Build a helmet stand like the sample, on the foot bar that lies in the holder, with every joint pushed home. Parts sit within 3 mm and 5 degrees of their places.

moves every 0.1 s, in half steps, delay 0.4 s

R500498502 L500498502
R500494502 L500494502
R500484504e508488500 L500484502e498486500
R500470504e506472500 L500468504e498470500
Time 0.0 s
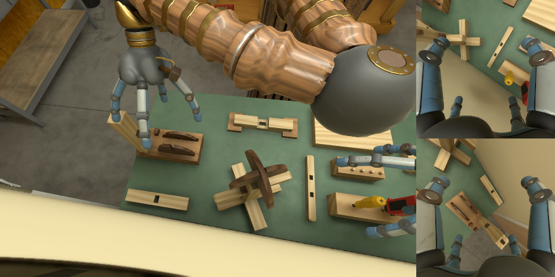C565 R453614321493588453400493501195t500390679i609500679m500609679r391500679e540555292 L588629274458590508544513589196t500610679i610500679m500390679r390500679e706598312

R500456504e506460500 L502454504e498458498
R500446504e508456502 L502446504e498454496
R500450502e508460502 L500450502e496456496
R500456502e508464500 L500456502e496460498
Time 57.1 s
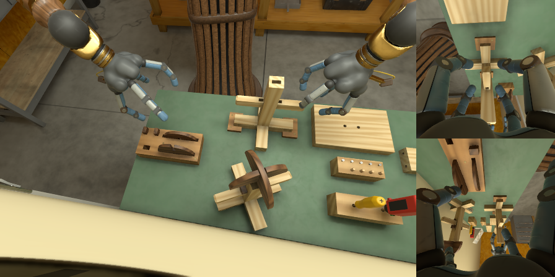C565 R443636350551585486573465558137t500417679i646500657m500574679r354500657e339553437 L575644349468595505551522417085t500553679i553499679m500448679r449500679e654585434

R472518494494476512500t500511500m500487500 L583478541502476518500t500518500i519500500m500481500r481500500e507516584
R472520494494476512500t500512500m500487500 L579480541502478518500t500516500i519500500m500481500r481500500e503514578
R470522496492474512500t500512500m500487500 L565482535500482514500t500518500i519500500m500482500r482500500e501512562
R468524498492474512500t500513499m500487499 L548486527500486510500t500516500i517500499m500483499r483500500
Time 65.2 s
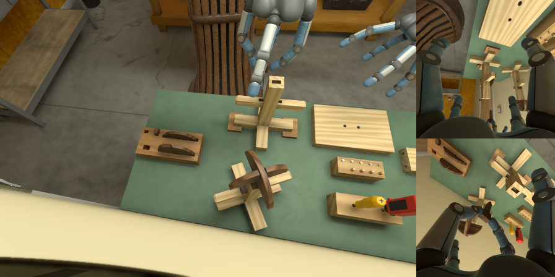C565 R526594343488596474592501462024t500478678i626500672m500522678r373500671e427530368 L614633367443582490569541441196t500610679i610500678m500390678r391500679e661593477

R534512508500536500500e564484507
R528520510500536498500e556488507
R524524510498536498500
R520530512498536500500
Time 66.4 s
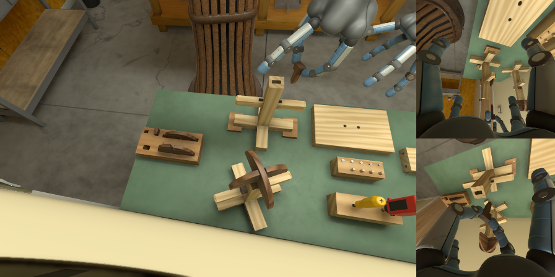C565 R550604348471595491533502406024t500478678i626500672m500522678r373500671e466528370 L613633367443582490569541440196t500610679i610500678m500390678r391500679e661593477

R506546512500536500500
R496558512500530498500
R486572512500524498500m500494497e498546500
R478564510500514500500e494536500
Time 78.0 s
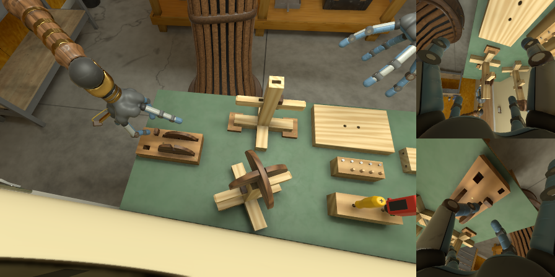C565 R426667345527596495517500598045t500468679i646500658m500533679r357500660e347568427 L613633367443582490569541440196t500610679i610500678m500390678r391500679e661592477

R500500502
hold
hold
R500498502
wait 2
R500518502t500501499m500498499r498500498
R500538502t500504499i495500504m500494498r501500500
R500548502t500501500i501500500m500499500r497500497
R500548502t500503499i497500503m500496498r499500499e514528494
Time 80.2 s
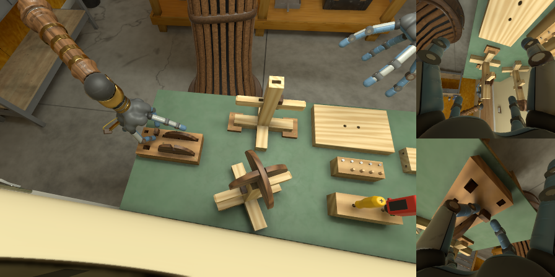C565 R427681344527596495517500598039t500470679i646500658m500530679r354500657e350576427 L613633367443582490569541440196t500610679i610500678m500390678r391500679e661592477

Rt500504498i497500503m500493497r505500504
Rt500501499i500500499m500498499r500500501
Rt500504499i498500502m500495498r503500503
Rt500504499i495500504m500495498r506500505
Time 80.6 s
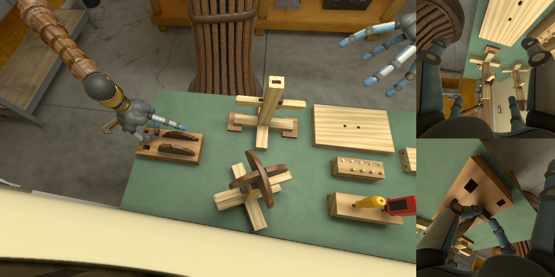C565 R427681344527596495517500598027t500477679i646500658m500524679r354500657e350576427 L613633367443582490569541440196t500610679i610500678m500390678r391500679e661592477

R500496502i492500506r508500506
R500480502i492500506r508500506
R500460502i492500506r508500506
R498446502i492500505r508500505
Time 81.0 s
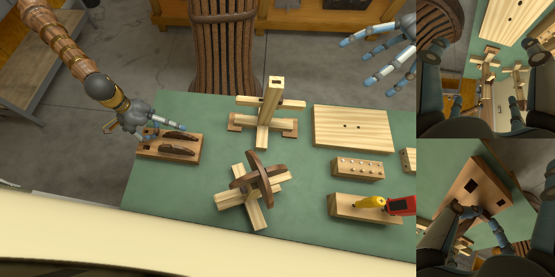C565 R427681344527596495517500598025t500478678i644500659m500522678r356500659e350576427 L613633367443582490569541440196t500610679i610500678m500390678r391500679e661592477

R500440502i492500505r508500505
R500446502e492468494
R500456502i497500502r503500502
R500474502
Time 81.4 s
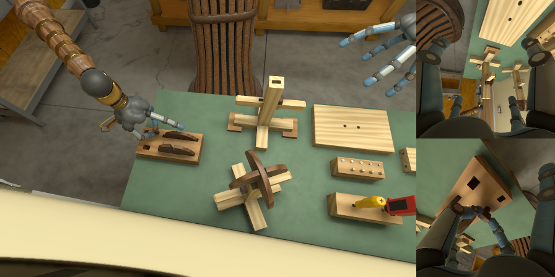C565 R427676345527596495517500598024t500478678i635500666m500522678r366500667e349574427 L613633367443582490569541440196t500610679i610500678m500390678r391500679e661592477

hold
hold
hold
hold
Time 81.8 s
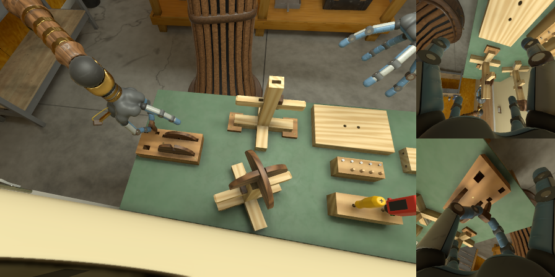C565 R427665345527596495518500598024t500478678i628500671m500522678r373500671e347567427 L613633367443582490569541440196t500610679i610500678m500390678r391500679e661592477

R520486506498500500500
R544470509496500498500
R566454513494500498500
R580446515494500498500e512484472
R588442517494500498500e517480462
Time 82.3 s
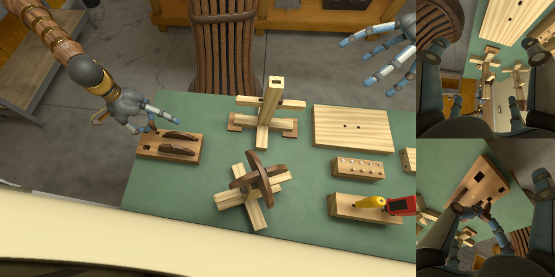C565 R427665345527596495518500598024t500478678i627500671m500522678r374500672e347567427 L613633367443582490569541440196t500610679i610500678m500390678r391500679e661592477

R590444517494500498500
R592448517494498498500
R596452517496498496500
R598456515498500496500
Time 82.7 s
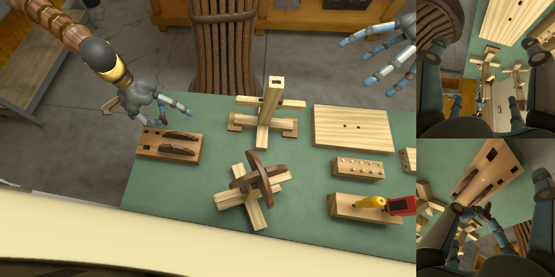C565 R443655347528596491518504598024t500478678i627500671m500522678r374500672e348564424 L613633367443582490569541440196t500610679i610500678m500390678r391500679e661592477

R598462515498500496500e549498439
R602464513e555496435
R602466513500498496500e561498435
R602466513502498496500e567498435
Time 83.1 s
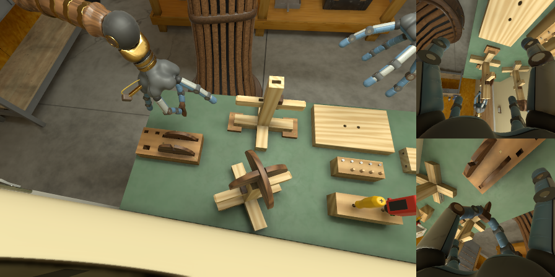C565 R464644350529595487518508598024t500478678i627500671m500522678r374500672e353562414 L613633367443582490569541440196t500610679i610500678m500390678r391500679e661592477

R600466515e573496435
R598462513504500498500e581492435
R598460513e583488439
R598458515506500500500
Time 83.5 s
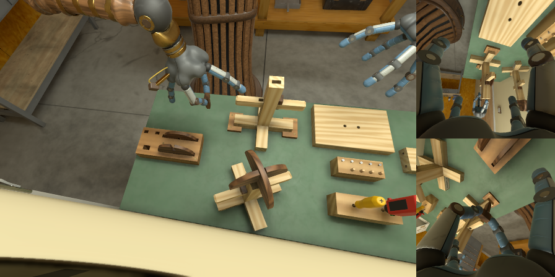C565 R486636352531594487517507598024t500478678i627500671m500522678r374500672e365561400 L613633367443582490569541440196t500610679i610500678m500390678r391500679e661592477

R596462515506500500500
R588488509504498500500
R576518505504498500500e580510467
R552536503
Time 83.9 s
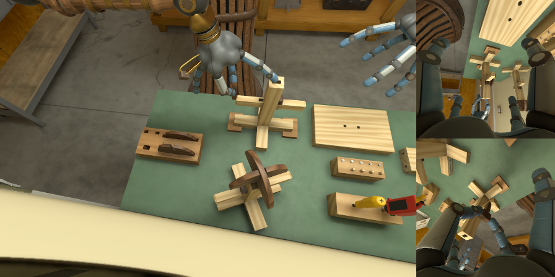C565 R509628355532594490517504598024t500478678i627500671m500522678r374500672e382559386 L613633367443582490569541440196t500610679i610500678m500390678r391500679e661592477

R526538500
R506524500
hold
R496500504
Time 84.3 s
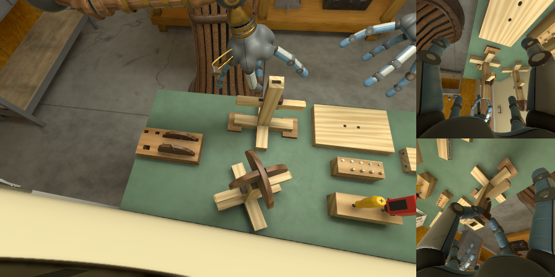C565 R528628356531595495517500599024t500478678i627500671m500522678r374500672e401558376 L614633367443582490569541440196t500610679i610500678m500390678r391500679e661592477

hold
hold
R500506502
R502512502498502500500
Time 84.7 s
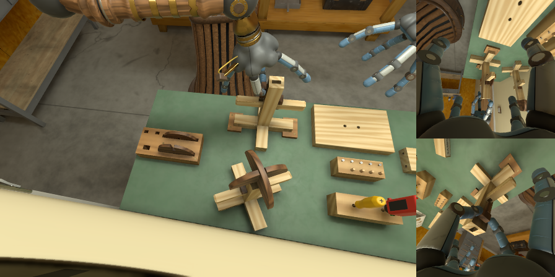C565 R530632356531595495517500599024t500478678i627500671m500522678r374500672e404561376 L613633367443582490569541440196t500610679i610500678m500390678r391500679e661592477

R500512502
R498506502
R498506502
R498508502
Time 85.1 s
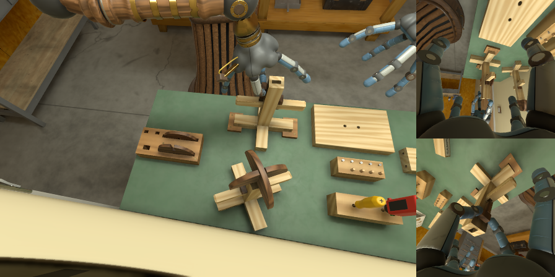C565 R530633356531595494517500599024t500478678i627500671m500522678r374500672e405562376 L614633367443582490569541440196t500610679i610500678m500390678r391500679e661592477

R498510502
R498512502
R498508504
R498502504
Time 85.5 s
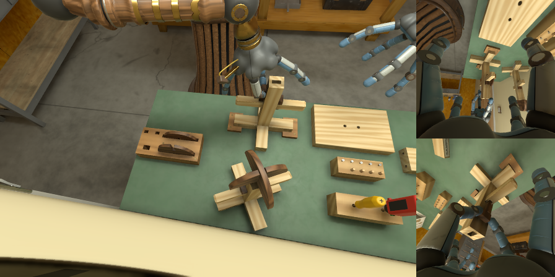C565 R530636356531595493517501598024t500478678i627500671m500522678r374500672e405563376 L613633367443582490569541440196t500610679i610500678m500390678r391500679e661592477

Rt500504498i499500500m500496499
hold
hold
hold
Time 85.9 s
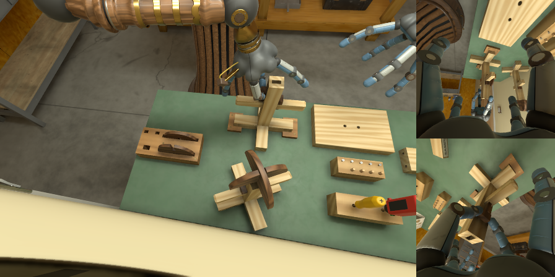C565 R530638356531595493517501598024t500478678i627500671m500522678r374500672e405565376 L613633367443582490569541440196t500610679i610500678m500390678r391500679e661592477

R498514502
R498528502
R498534502
R498532500e508510500
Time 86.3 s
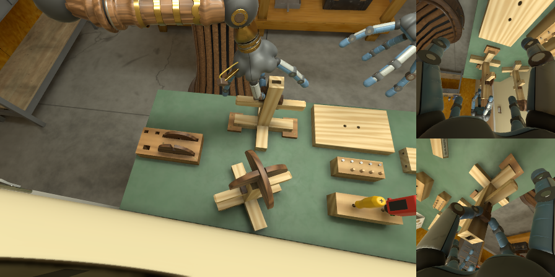C565 R530638356531595493517501598024t500479678i626500671m500523679r374500672e405565376 L613633367443582490569541440196t500610679i610500678m500390678r391500679e661592477

R498524502m500494497e508508500
R498516502
hold
hold
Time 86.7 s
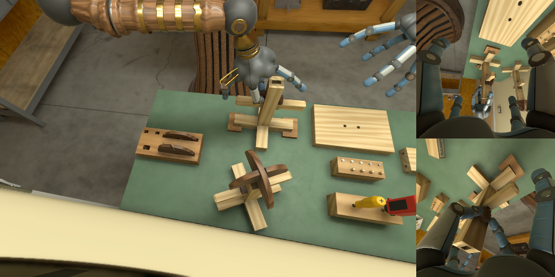C565 R530644356531595494517501598024t500479678i626500671m500523679r374500672e406568377 L613633367443582490569541440196t500610679i610500678m500390678r391500679e661592477

R498500502
R498500502
hold
hold
